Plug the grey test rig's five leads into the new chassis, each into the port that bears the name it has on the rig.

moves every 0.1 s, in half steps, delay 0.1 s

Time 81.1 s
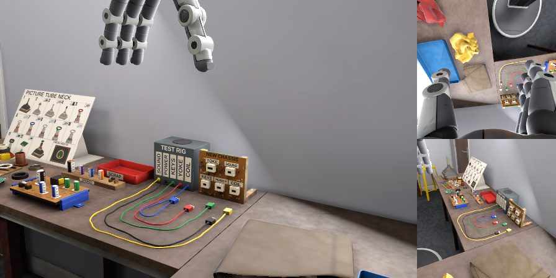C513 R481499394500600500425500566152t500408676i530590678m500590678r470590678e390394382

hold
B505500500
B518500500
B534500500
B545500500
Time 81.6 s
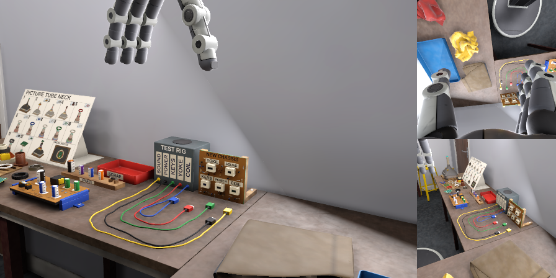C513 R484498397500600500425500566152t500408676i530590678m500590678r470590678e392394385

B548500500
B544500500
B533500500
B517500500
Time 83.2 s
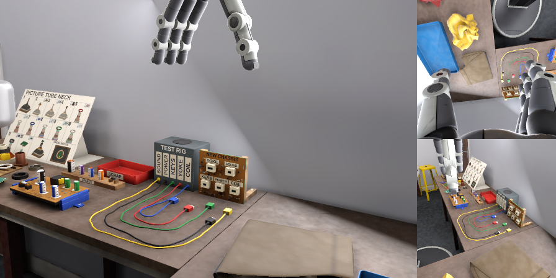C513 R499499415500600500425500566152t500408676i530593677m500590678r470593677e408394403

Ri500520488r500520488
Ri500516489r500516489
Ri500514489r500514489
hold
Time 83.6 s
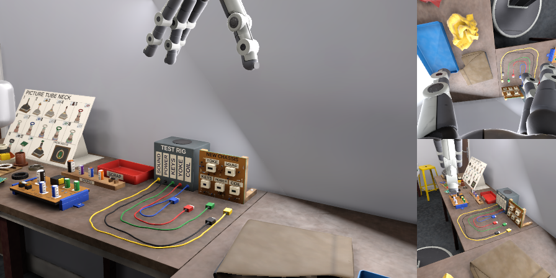C513 R499499415500600500425500566152t500407676i530617664m500590678r470617664e408394403

hold
R498510514501500498500t500502500m500499500
R496522531t500510500m500490500
R491536553505498497500t500512500i500501499m500488500r500501499
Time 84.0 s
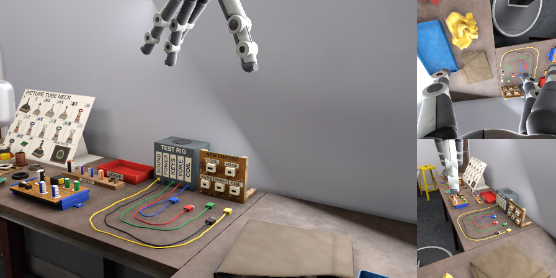C513 R499500417501600501425500566152t500409676i530624658m500589678r470624658e408394403

R489546570508496494500t500511499m500489499
R489554580509496492500t500509499m500490499
R487556585512494492500t500507500m500489500
R487558585515494492500t500506500m500488500
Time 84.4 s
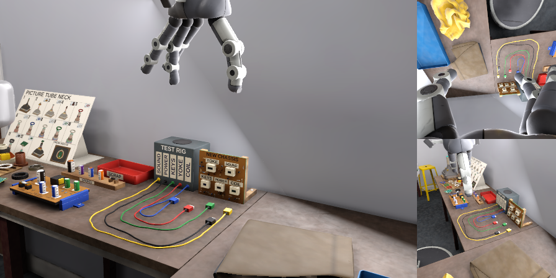C513 R497511433505600506423500564127t500423676i530625657m500573678r470625657e410395404

R487558585516494490500t500507500m500488500
R489558586516494488500t500507500m500488500
R489558586516494488500t500508500m500488500
R487556585518494489500t500508500m500488500
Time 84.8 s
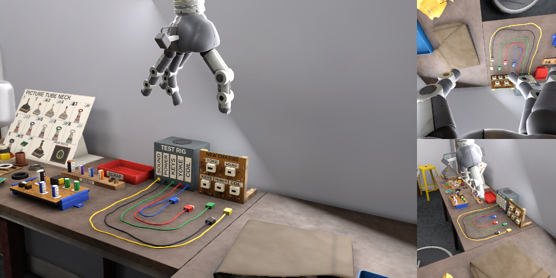C513 R495524452511598517420499560105t500430676i530625657m500558678r470625657e416396405

R487558585519494487500t500509500m500488497
R487558585519494487500t500509500m500488491
R489558586519494487500t500510499m500487484
R489558586517492486500t500510500m500488486
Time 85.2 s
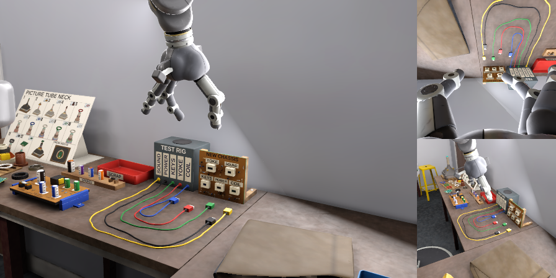C513 R493537471519593530418498557079t500440676i530625657m500541672r470625657e425400406

R487558585516492488500t500510500m500489492
R486558586516494490500t500511494m500490497
R487558585516496490500t500512490m500494499
R489558586515496489500t500511485m500496499
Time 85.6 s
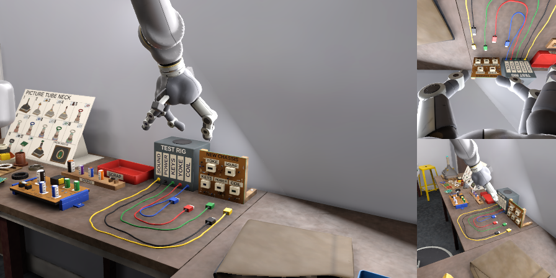C513 R490550491524587542415498552052t500453673i530625657m500528661r470625657e438408414

R487558585512494489500t500513487
R489554580511496491500t500510491
R491548572509498492500t500508496m500499500
R494538553507498495500t500505499
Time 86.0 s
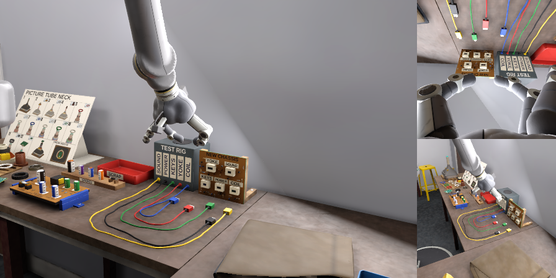C513 R488562509528582550413499550034t500468658i530625657m500525660r470625657e447417430

R497524534t500505501
R498510514
R500502503t500502500
hold
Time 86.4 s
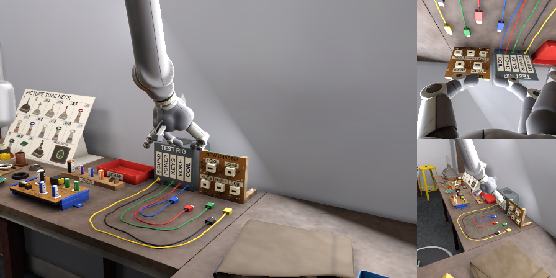C513 R487566516529580552413500549029t500473658i530625657m500525660r470625657e450423439

hold
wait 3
R500514497
R502530494
R505552491496500502500
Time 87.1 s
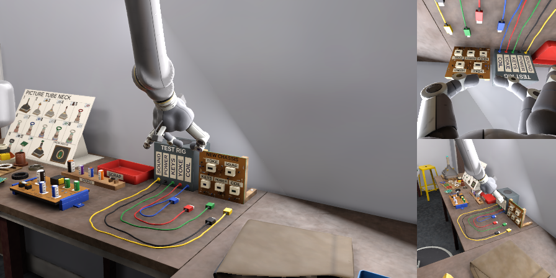C513 R487568515529580552413500549028t500473658i530625657m500525660r470625657e451423439

R506566487490500505500
R505568486482500511500
R503562487476502516500
R504554490474502517500
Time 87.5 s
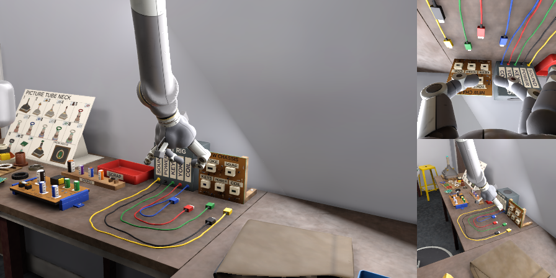C513 R488581513525585546413499549028t500473658i530625657m500525660r470625657e455431444

R504550490474502517500
R505550488471502518500
R504550490471502518500
R504554490474502515500e493548560
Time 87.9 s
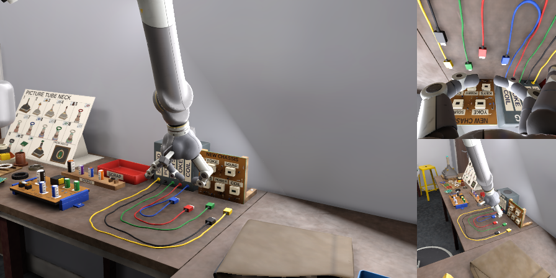C513 R489593510513595528414497550028t500473658i530625657m500525660r470625657e455438455

R505558488477502514500
R504546493485502508500
R502530494495502503500
R500514497
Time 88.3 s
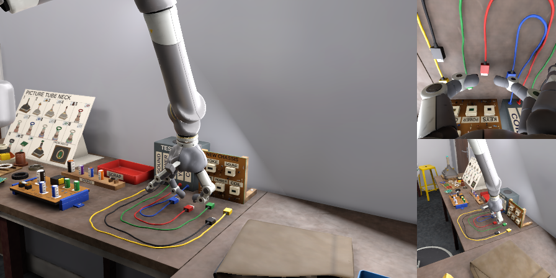C513 R490605507503599512415497552028t500473658i530625657m500525660r470625657e455449465

R501504498500500500500
R500500500
hold
hold
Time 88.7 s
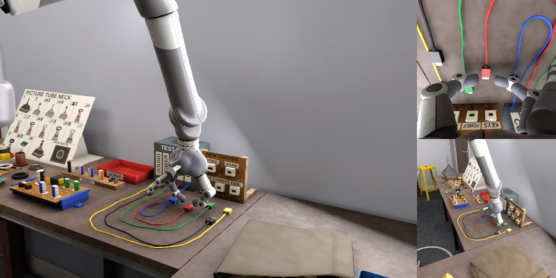C513 R490607507503599512415496552028t500473658i530625657m500525660r470625657e456451465

hold
hold
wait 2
R500516497496500505500t500504500m500495500
R498530496493502508500
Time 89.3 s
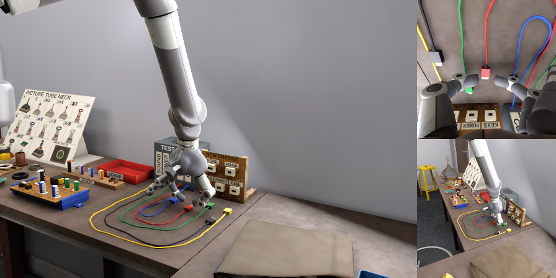C513 R490607507503599512415496552028t500473658i530625657m500525660r470625657e456451465

R498522499495502506500t500504500m500495500
R498506499t500503500m500496500
R488494495t500503500m500497500
R475492489502500504500t500503500
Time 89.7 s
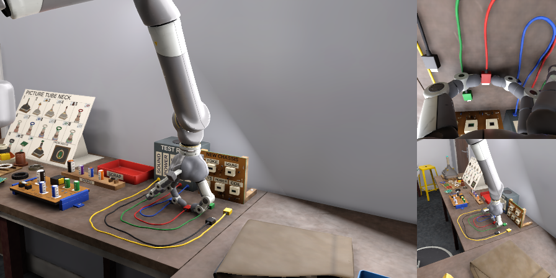C513 R489611506499600508415495553018t500477658i530625657m500519660r470625657e457455466

R462496486505498507500t500501499i500499501m500496498r500499501
R453502481506498508500t500506496i500494505m500487493r500494505
R459502483505498507500t500510493i500493506m500481489r500493506
R472502489503500505500t500509495i500492506m500485492r500492506
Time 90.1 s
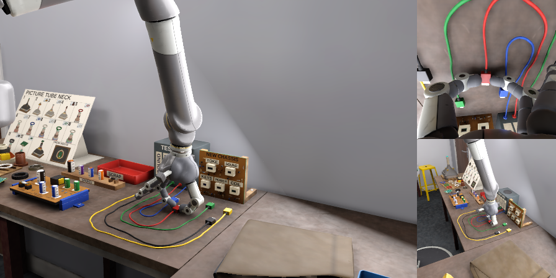C513 R480610503494599512415489552014t500479657i530622660m500516659r470622660e458452462

R486502495i500492506m500486494r500492506
Rt500507497i500492506m500488495r500492506
Rt500506497i500492505m500490496r500492505
Rt500505498i500492505m500492497r500492505
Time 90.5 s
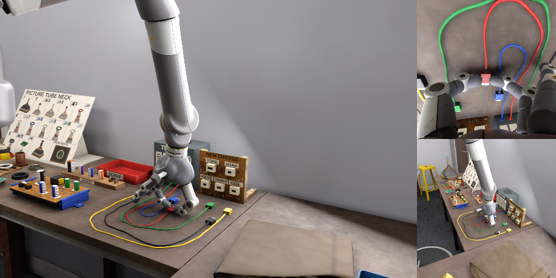C513 R477611502493599513416487552013t500479657i530612667m500516659r470612667e460452460

Rt500503499i500495503m500495498r500495503
Rt500501500i500502499m500498499r500502499
Rt500499500i500505497m500500499r500505497
Rt500498499m500501499
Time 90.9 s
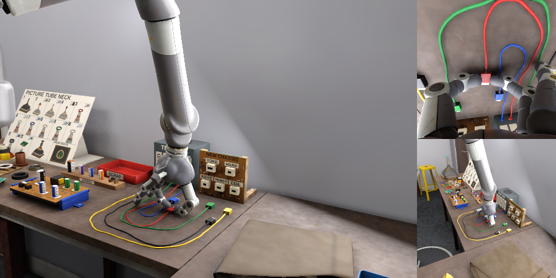C513 R477611502493599513416487552015t500479658i530608669m500517660r470608669e460452460

Rt500496499m500502499
Rt500495500m500504500
Rt500495500i500507495m500507500r500507495
Rt500498500i500510493r500510493
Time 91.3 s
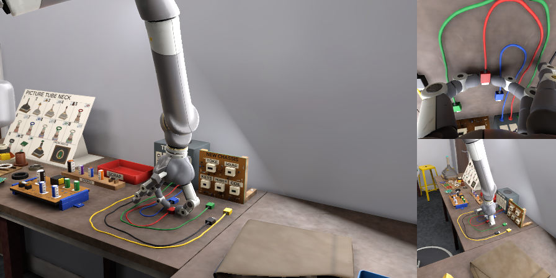C513 R477611502493599513416487552022t500475657i530611667m500520660r470611667e460452460

Ri500510492r500510492
Ri500507494r500507494
R500498500t500500501
R504488498i500503497r500503497
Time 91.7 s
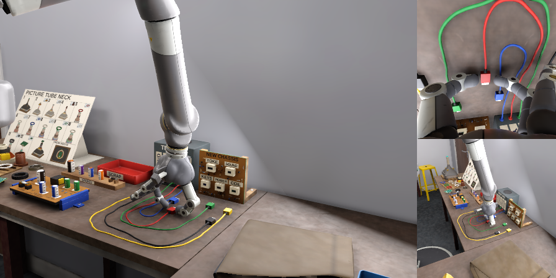C513 R477611502493599513416487552028t500473657i530620661m500525660r470620661e460452460

R513478501
R534478500
R557486502500498500500i500503497r500503497
R578494505500496497500i500503497r500503497
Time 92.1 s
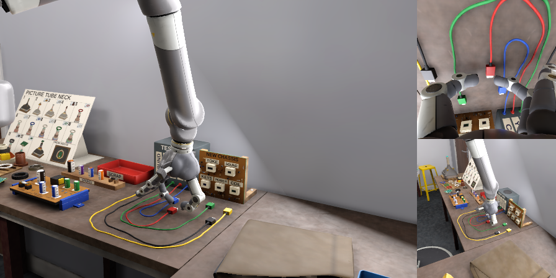C513 R483607502493599513415487552028t500473658i530618662m500525660r470618662e460450458

R590498504500492494500i500503497r500503497
R594498505499488492500i500503497r500503497e514532499
R592500504499486489500i500504496r500504496
R584500504499486489500
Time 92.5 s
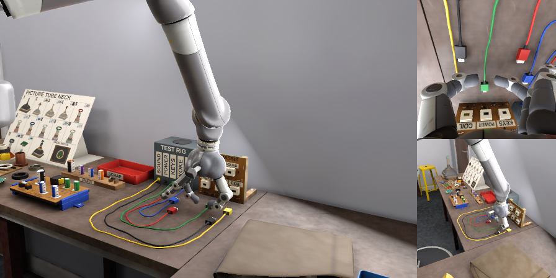C513 R503606503496599512411491545028t500473658i530616665m500525660r470616665e463456456

R574500503499488492500i500506495r500506495
R556500503500492494500
R534500500501496496500
R516500500i500505496r500505496
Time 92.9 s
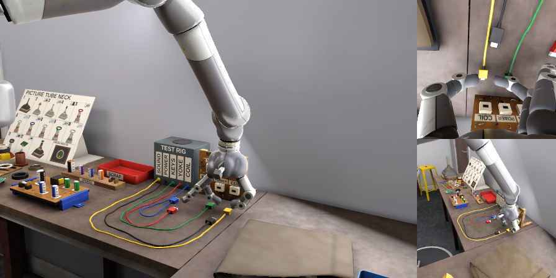C513 R517606503500599511408496538029t500473658i530617663m500525660r470617663e466462455

Ri500505496r500505496
Ri500505496r500505496
Ri500504496r500504496
Ri500503497r500503497
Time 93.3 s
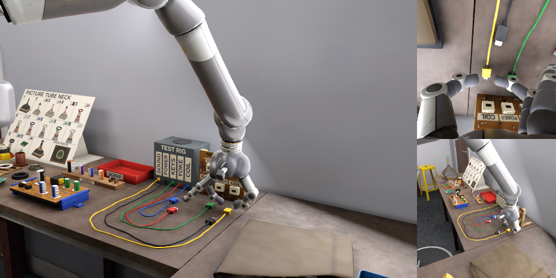C513 R519606503501599512408497538029t500473658i530622659m500525660r470622659e467463454

hold
hold
hold
R497510497497504503500t500505500m500495500
R494518495495506506500
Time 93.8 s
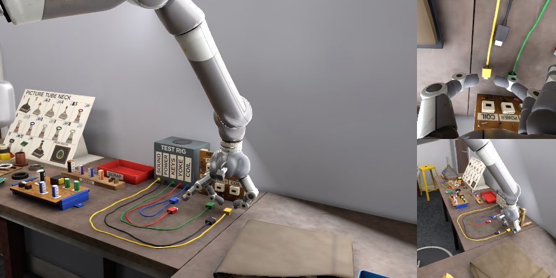C513 R519606503501599512408497538029t500473658i530624657m500525660r470624657e467463454

R495522496496506505500m500495500
R498520499497504503500t500503500m500496500
R500512500t500503500m500497500
R498504499t500500499m500500501
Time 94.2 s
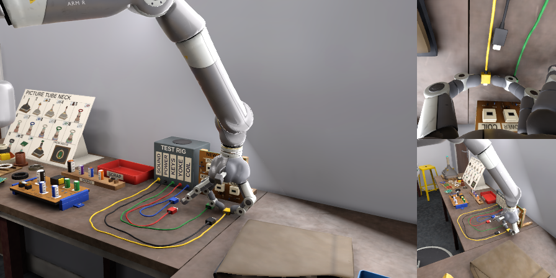C513 R518610502498600509409495542018t500478658i530625657m500519660r470625657e467468456

R501496490500498500500t500502498i500498502m500495498r500498502
R503494479500494500500t500506496i500493506m500487493r500493506
R508496467500490500500t500510495m500482490
R510500461500488503500t500508496i500492506m500486493r500492506
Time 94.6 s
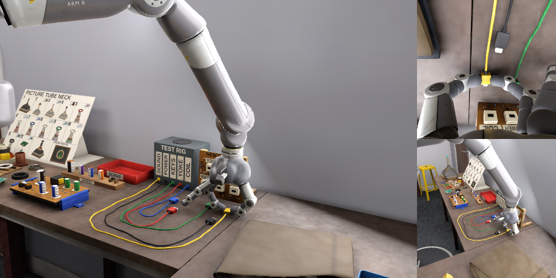C513 R518610500498600509409495540014t500479657i530622659m500516659r470622659e467467455

R508502467500490503500t500509496i500492506m500487494r500492506
R504504477502494501500t500508497i500492506m500489496r500492506
R502502489t500506497i500492505m500491496r500492505
R501500496t500504498i500492505m500494497r500492505
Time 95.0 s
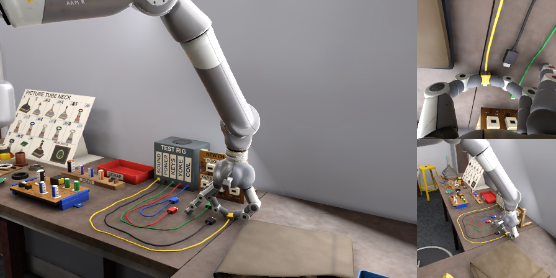C513 R520611493496600509406493533013t500479658i530612667m500516659r470612667e470467449

Rt500502499i500492505m500497498r500492505
Ri500493504r500493504
Rt500501499i500497502m500497499r500497502
Rt500501500i500500499m500499500r500502499
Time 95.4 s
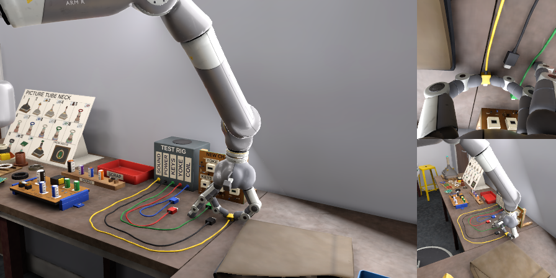C513 R520611492496600509406493533014t500479658i530605672m500516660r470603673e470467448

Rt500499500i500502499m500501500r500504497
Rt500498500m500502500
Rt500496500m500503500
Rt500495500m500504500
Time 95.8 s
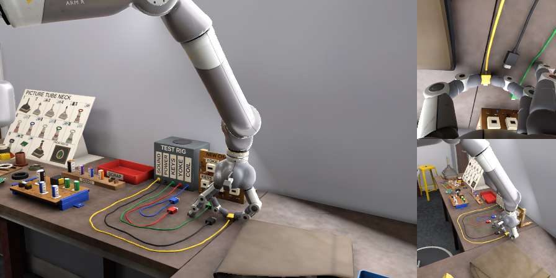C513 R520611492496600509406493533016t500478658i530606671m500518660r470605671e470467448

Ri500509494m500506500r500509495
Ri500511492r500512493
Ri500514489r500513491
Ri500510492r500510492
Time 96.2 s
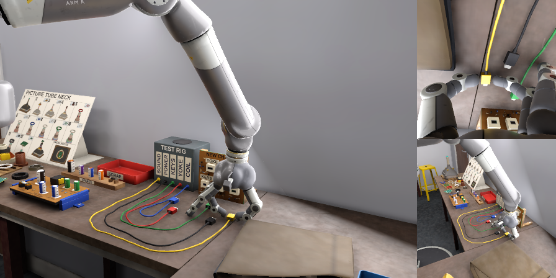C513 R520611492496600509406493533026t500474658i530613666m500523660r470614666e470467448

R500498500i500507494r500505495
R500486500i500504497r500505496
R497472503r500503497
R491462513
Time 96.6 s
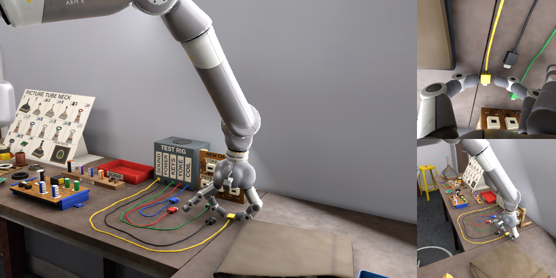C513 R520610492496600509406493533028t500473658i530624658m500524660r470622659e470466448

R480462525
R466470545501502498500
R457482558501504496500
R453490563502504494500
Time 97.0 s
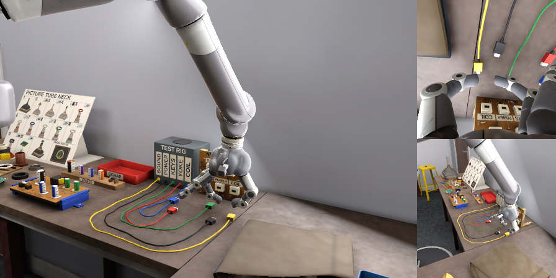C513 R515602498497599510406494534028t500473658i530625657m500524660r470624657e467459451

R457494558502504494500
R469496542503504497500
R482498527
R492498512
